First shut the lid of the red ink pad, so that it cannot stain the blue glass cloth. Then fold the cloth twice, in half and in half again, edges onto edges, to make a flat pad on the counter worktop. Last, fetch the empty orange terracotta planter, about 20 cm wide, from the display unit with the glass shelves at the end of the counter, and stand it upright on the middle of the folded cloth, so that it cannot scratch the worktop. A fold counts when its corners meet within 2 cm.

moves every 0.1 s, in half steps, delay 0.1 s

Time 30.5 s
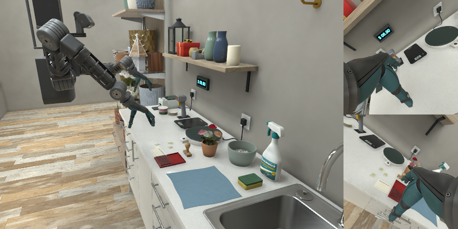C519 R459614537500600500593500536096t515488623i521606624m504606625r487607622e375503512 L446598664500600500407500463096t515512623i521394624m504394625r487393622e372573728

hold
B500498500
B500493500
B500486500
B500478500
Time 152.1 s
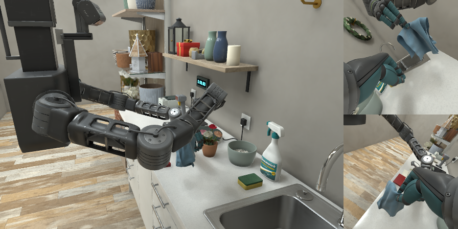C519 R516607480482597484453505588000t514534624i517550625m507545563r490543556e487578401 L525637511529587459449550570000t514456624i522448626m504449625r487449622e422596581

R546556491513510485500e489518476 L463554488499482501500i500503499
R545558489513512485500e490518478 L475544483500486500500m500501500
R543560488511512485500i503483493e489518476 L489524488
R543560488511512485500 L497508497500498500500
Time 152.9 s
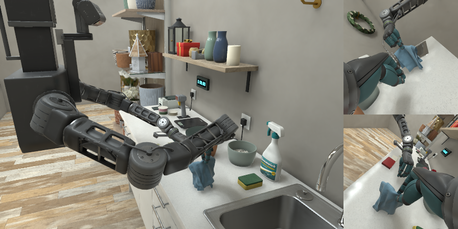C519 R535632474497600504467495594000t514533625i517548625m507545563r490543556e481587392 L518648509534587464440550563000t514457624i522448626m504449625r487449622e415596588

R527534438520500505500
R525528436519500506500
R521520447516500506500
R516512461512500505500
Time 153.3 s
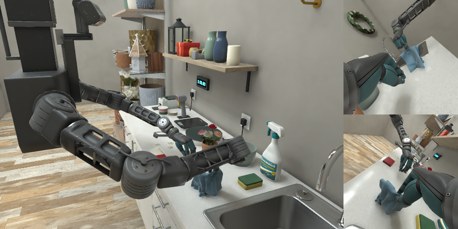C519 R540639461493598519467480592000t514533625i517548625m507545563r490543556e478591388 L518648509534587464440550563000t514457624i522448626m504449625r487449622e415596588

R510506477506500503500
hold
hold
R499500501
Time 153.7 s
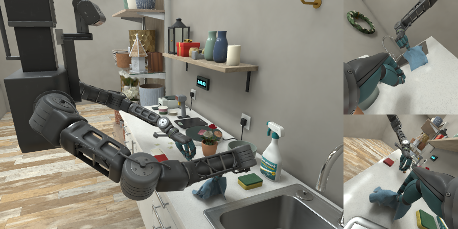C519 R542640457492597523468476591000t514533625i517548625m507545563r490543556e477592388 L518648509534587464440550563000t514457624i522448626m504449625r487449622e415596588

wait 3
Lt501496499
hold
hold
Lt500497498
hold
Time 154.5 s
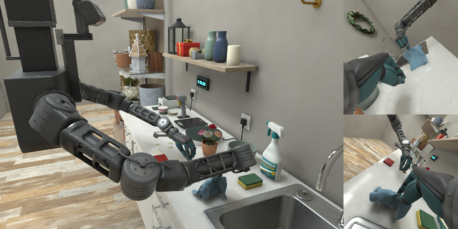C519 R542640457492597523468476592000t514533625i517548625m507545563r490543556e477592387 L518648509534587464440550563000t514457624i522448626m504449625r487449622e415596588

Lt501496498
L501502496t501496499
L507506480501500501500
L515512457504502504500
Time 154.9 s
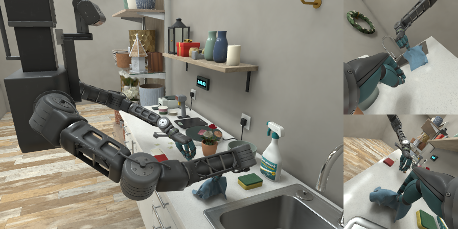C519 R541640457492597523468476592000t514533625i517548625m507545563r490543556e477592387 L519648508534587464440550563000t514457624i522448626m504449625r487449622e415596588

L522516437506504505500
L526518426507504507500e557480443
L527520422507506507500e558480433
L529520421509506505500e553486427
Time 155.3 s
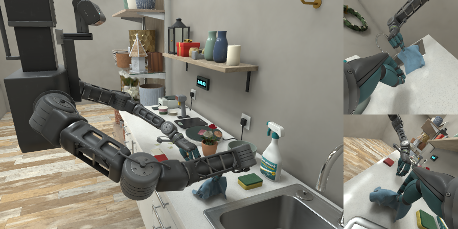C519 R541640457492597523468476592000t514533625i517548625m507545563r490543556e477592388 L523652495529590467440544567000t514457624i522448626m504449625r487449622e424594579

L529522421509504505500e546496420
L527522422506504505500e538504416
L528528431504502504500e527516414
L525530439e517524416
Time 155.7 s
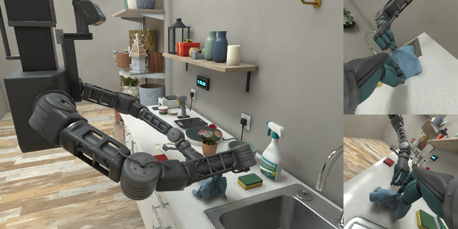C519 R542640457492597523468476592000t514533625i517548625m507545563r490543556e477592388 L529657478524592470441538571000t514457624i522448626m504449625r487449622e434593562

L519530455e506526430
L513526471e500522449
L508516488e500512473
L503504497t501490497i499506498m500502499r500504500e500502492
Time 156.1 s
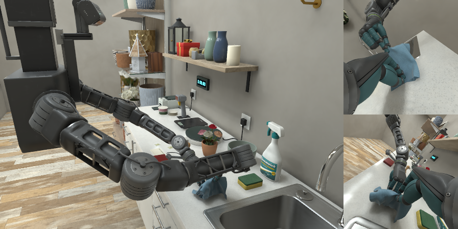C519 R542640457492597523468476592000t514533625i517548625m507545563r490543556e477592388 L532663469524593471441537571000t514457624i522448626m504449625r487449622e436598547

Lt503478491i498513494m501505497
Lt504470484i498518491m501508495
Lt505471485i498519491m501508496
hold
hold
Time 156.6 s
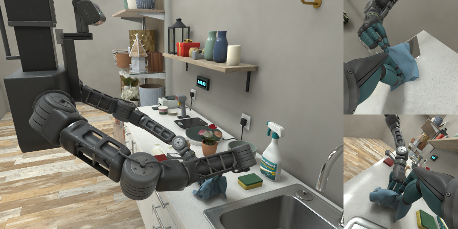C519 R542640457492597523468476592000t514533625i517548625m507545563r490543556e477592388 L532663470524593471441538571000t513453623i520448626m505448625r487453622e436598546

L500502500
L501504499
L501504499
L501504499
L501506499
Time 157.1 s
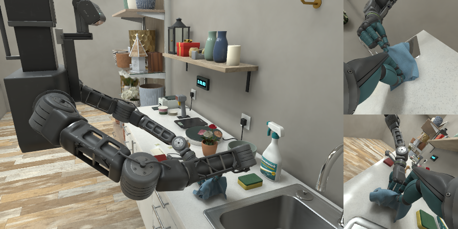C519 R542640457492597523468476592000t514533625i517548625m507545563r490543556e477592388 L533663469524593471441538571000t513453623i520448626m505448625r487453622e436599545

hold
L499504499
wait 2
L500504500
R497500503 L497504506
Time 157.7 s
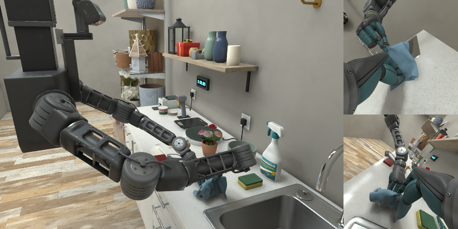C519 R542640457492597523468476592000t514533625i517548625m507545563r490543556e477592388 L533664469524593471441538571000t513452623i520448626m505448625r487453622e436599544

R493500510499500499500 L492504515
R488502522496500499500 L489504527
R483504531494500497500 L485504538
R480504534494500497500e501496499 L481504545
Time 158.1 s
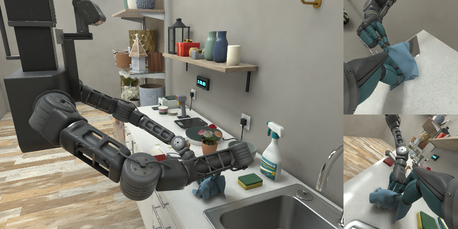C519 R540640460492598521468478592000t514533625i517548625m507545563r490543556e477592388 L531664473524593471441538571000t513452623i520448626m505448625r487453622e435600548

R479508532493500496500 L480504549
R480510531491500498500 L477504552
R479516529491500498500 L477504555
R477520528493500496500 L476504556e480498552
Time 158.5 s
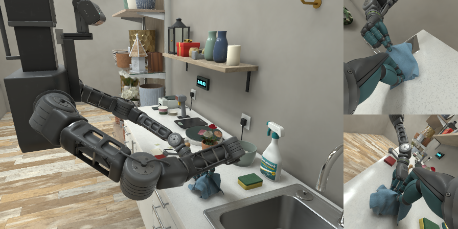C519 R536642467494599515467484593000t514533625i517548625m507545563r490543556e477592388 L528664483524593471441538571000t513452623i520448626m505448625r487453622e432600559

R479522524493500496500 L476504554e480496549
R480524522491500498500 L478504551
R481526521491500498500 L481504545
R484522518494500497500 L484504539
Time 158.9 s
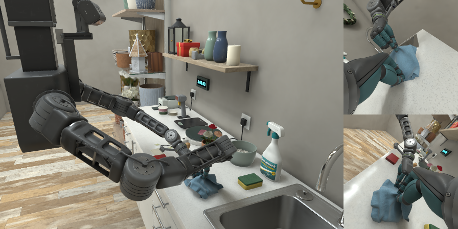C519 R532647472497600508467491594000t514533625i517548625m507545563r490543556e477593389 L523664493524593471441538571000t513452623i520448626m505448625r487453622e428599569

R489516512496500499500 L487504529
R492512506496500499500 L491504519
hold
hold
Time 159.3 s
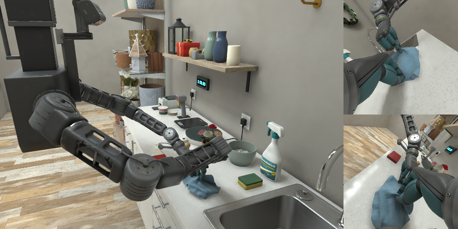C519 R530650474498600505467495594000t514533625i517548625m507545563r490543556e477595390 L521664498524593471441538571000t513452623i520448626m505448625r487453622e424600574

hold
R500500500
hold
R499504501 L496504507
R495512506499500499500 L492504517501502501500
R486522512 L489504527
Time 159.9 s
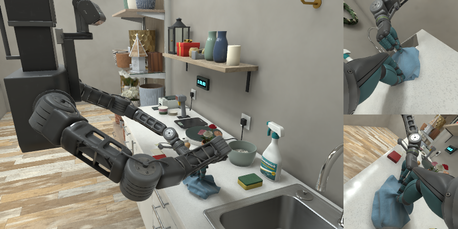C519 R530651474498600505467495594000t514533625i517548625m507545563r490543556e477595390 L521664499524593471441538571000t513452623i520448626m505448625r487453622e424600575

R482530516496500499500 L485504535
R483534519494500497500 L481504536
R484534521 L480504534e483494528
R485530516497500500500 L483504528e487494523
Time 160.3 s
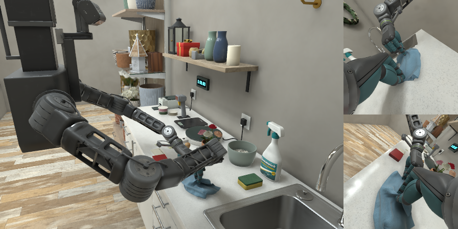C519 R527657477499600502467498594000t514533625i517549625m507545563r490543556e477597392 L518664505524593471441537572000t513452622i520447626m505448625r487453622e421600579

R488524511497500500500 L487504520e488498516
R492514506 L491504513
R496508502
R499502501
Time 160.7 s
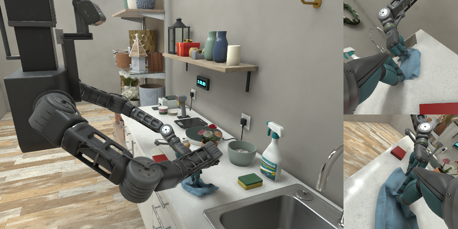C519 R524662480500600501467499594000t514533625i517548625m507545563r490543556e476599393 L516664509524593471441537572000t513452622i520447626m505448625r487453622e418599583

hold
hold
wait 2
R500500500499500499500t503519494i503485493m500500501
Rt501506498i500501499m500499504r500499504
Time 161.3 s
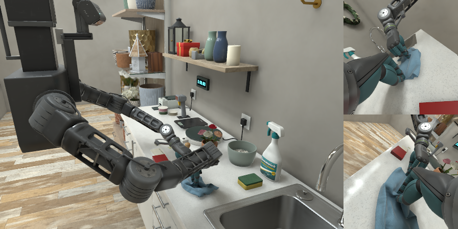C519 R524662480500600500467499594000t514533625i517548625m507545563r490543556e476599394 L516664509523593471441537572000t513452622i520447626m505448625r487453622e418599583

Rt501490500i498520502m500499506r500497507
Rt501483500i498527500m500498508r500499506
Rt501480500i499526500m500500505r500499506
R500498500t500489500i499514499r500500504
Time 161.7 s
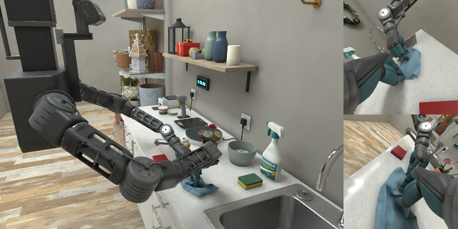C519 R524662480500600500467500594019t515522625i515570626m507543570r490541562e476599394 L516664509523593471441537572000t513452622i520447626m505448625r487453622e418599583

R500496500t500497500i500504500m500501503
R500492500
R499480501
R499468501
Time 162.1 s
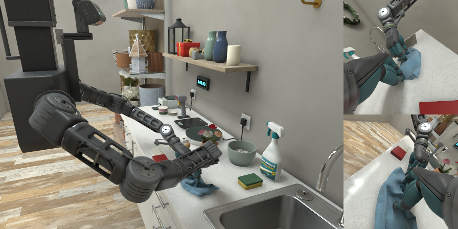C519 R524661480500600500467500594030t515516624i515578625m507544574r490541566e477599393 L516664509523593471441537572000t513452622i520447626m505448625r487453622e418599583

R500454500e508478488
R500446497
R500446497
R499454501
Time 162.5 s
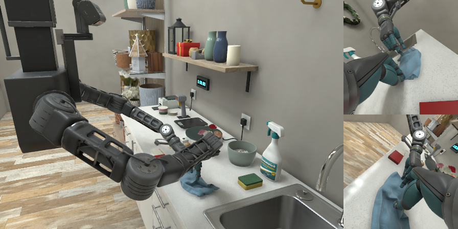C519 R524650480500600500467500594030t515516624i515578626m507544574r490541566e478595391 L516664509523593471441537572000t513452622i520447626m505448625r487453622e418600583

R499468501
R500482500
R500492500
hold
